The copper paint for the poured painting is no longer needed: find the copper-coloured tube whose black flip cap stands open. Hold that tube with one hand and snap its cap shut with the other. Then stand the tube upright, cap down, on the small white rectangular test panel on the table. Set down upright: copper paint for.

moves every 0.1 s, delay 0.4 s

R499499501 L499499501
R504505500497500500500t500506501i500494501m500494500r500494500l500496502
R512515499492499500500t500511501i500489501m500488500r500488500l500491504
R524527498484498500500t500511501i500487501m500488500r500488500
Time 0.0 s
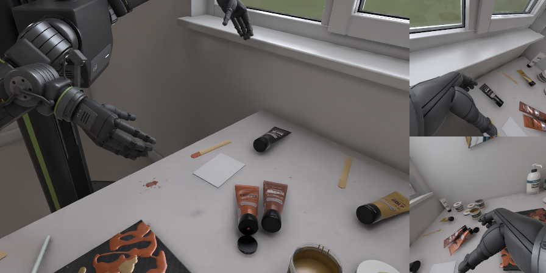C533 R471576375570555545551505414081t513490603i518589604m503590605r489590602l476588586e363591381 L526554483502568427419458459080t513510603i518411604m503411605r489410602l476412586e472527572

R537538498475498500500t500512500i500489500m500488500r500489500
R547542499467497500500t500504500i500499500m500499500r500495500l500495502
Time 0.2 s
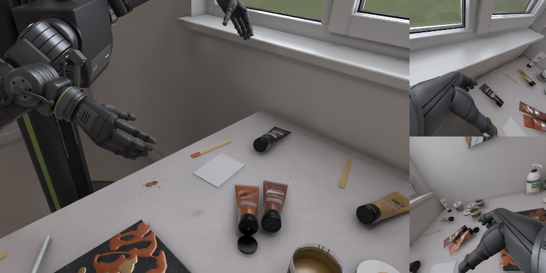C533 R471576375570555545551505414081t513490603i518589604m503589605r489590602l476588586e363591381 L526553483502568427419458459080t513510603i518411604m503411605r489410602l476412586e472527572

R554542502461497499500t501516500i500493500m500496500r500494500l501493502
R559539504458497499500t500503500i500497500m500496500
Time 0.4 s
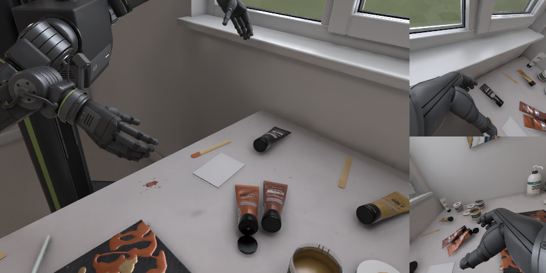C533 R473579375570557543551501414071t513497605i518580606m503581605r490581602l476582589e364591381 L526553483502568427419458459080t513510603i518411604m503411605r489410602l476412586e472527572

R564535506457497499500t500509500i500495500m500496500e558510483
R571530508458497500500t501521496i500488499m500491499l500499500
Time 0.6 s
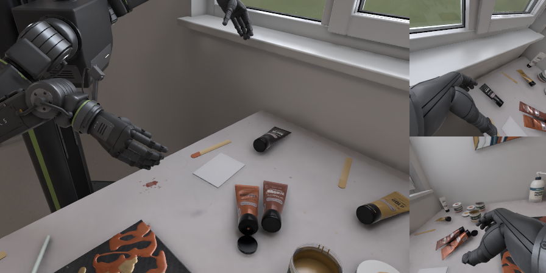C533 R479585374570562536552490415058t513504605i518574606m503575605r490575602l476579590e366591380 L526553483502568427419458459080t513510603i518411604m503411605r489410602l476412586e472527572

R576525508459497503500t500498500i500500499m500498500
R574520508461497509500i500503500
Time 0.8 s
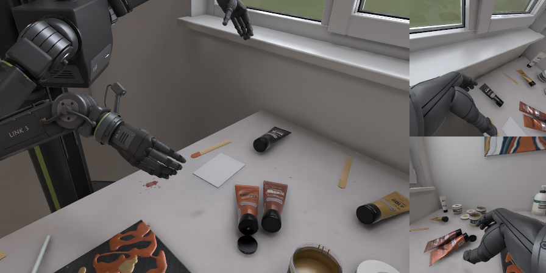C533 R488592374569568524554473420051t513510605i518572606m503575605r490573602l477574591e371592377 L526553483502568427419458459080t513510603i518411604m503411605r489410602l476412586e472527572

R566514505463497517500t499486501i500506500
R553508503466497523500
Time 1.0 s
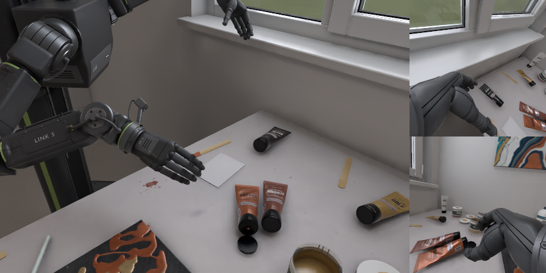C533 R498598374569572509555456429046t513512605i518570606m503572605r490571602l477573592e379594375 L526553483502568427419458459080t513510603i518411604m503411605r489410602l476412586e472527572

R539505501468497528500
R527504500470497530500
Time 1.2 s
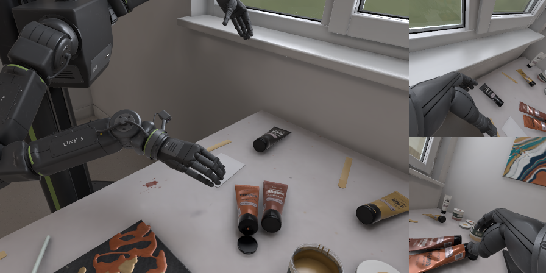C533 R510603375568573495557443440036t513519604i518566605m503568605r490571602l477572591e391595372 L526553483502568427419458459080t513510603i518411604m503411605r489410602l476412586e472526572

R519504499470497532500
R513505499471497532500
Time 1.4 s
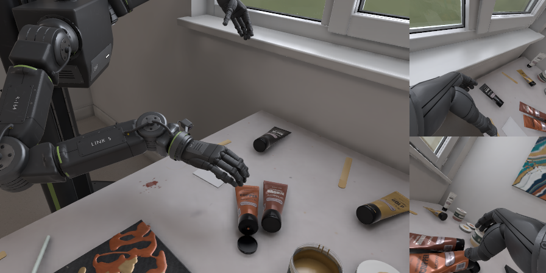C533 R520606375561577481563438453047t513510605i518570605m503570605r490571602l477572591e404595371 L526553483502568427419458459080t513510603i518411604m503411605r489410602l476412586e472526572

R508506499471496532500
R504507498472496530500
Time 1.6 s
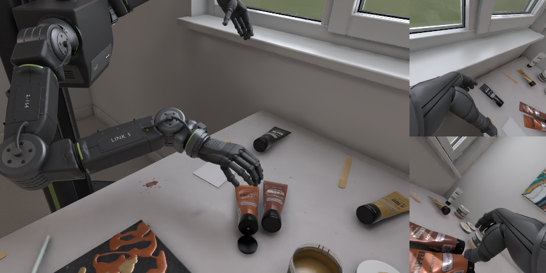C533 R526607375550581468572441464049t512509605i518570605m503570605r490571602l477572591e414593371 L526553483502568427419458459080t513510603i518411604m503411605r489410602l476412586e472526572

R501508498474496527500
R498508497479497522500
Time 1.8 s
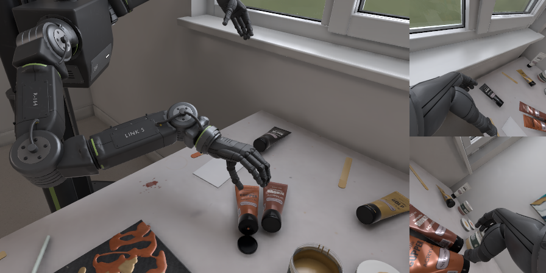C533 R529608374537582456582449474049t512508605i518570605m503570605r490571602l477572591e421592371 L526553483502568427419458459080t513510603i518411604m503411605r489410602l476412586e471526572

R496508497485498516500
R494507496490499510500
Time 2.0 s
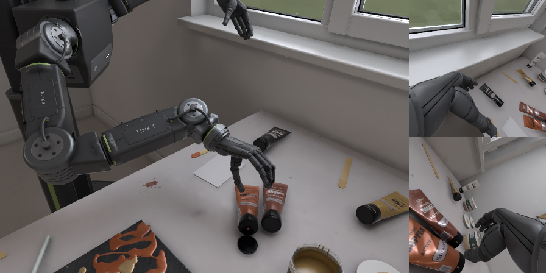C533 R530609373524579443590460482049t512508605i518570605m503570605r490571602l477572591e427591373 L526553483502568427419458459080t513510603i518411604m503411605r489410602l476412586e471526572

R493507495
R494506496
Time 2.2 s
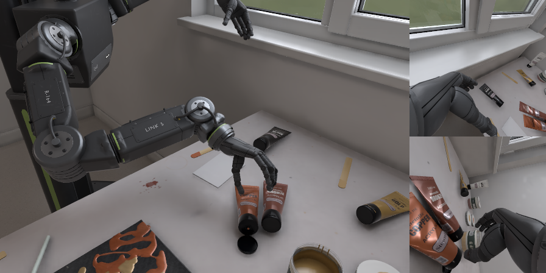C533 R530610372514573433595472489049t512508605i518570605m503570605r490571602l477572591e431590374 L526553483502568427419458459080t513510603i518411604m503411605r489410602l476412586e471526572

hold
R498501499500500501500
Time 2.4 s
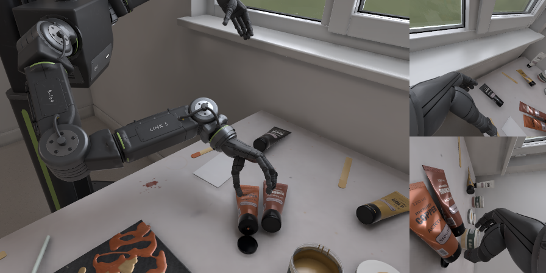C533 R529612372509568428598480492049t512508605i518570605m503570605r490571602l477572591e433590375 L526553483502568427419458459080t513510603i518411604m503411605r489410602l476412586e471526572

hold
hold
